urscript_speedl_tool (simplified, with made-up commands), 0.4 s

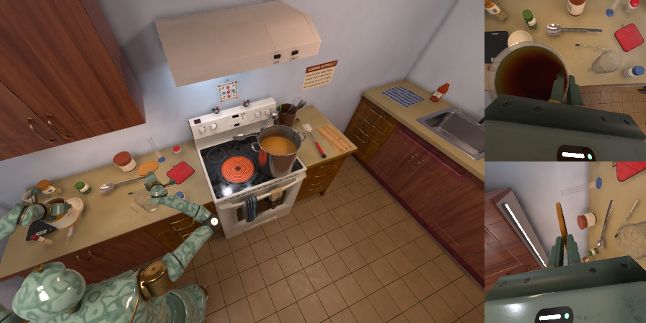R -540 874 610, -55 26 79, 15 96 -22, 8. L -862 824 398, -16 83 54, 99 10 14, 8. Base. Camera 1234, -3 79 62, 100 3 0

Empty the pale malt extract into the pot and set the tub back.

right: speedl(in_tool([0.000, 0.000, 0.000, 0.00, 0.00, 0.00]), a=5)
right: rq_move(255)
left: speedl(in_tool([0.000, 0.000, 0.000, 0.00, 0.00, 0.00]), a=5)
left: rq_move(255)
set_base([0.007, -0.188, -0.003])
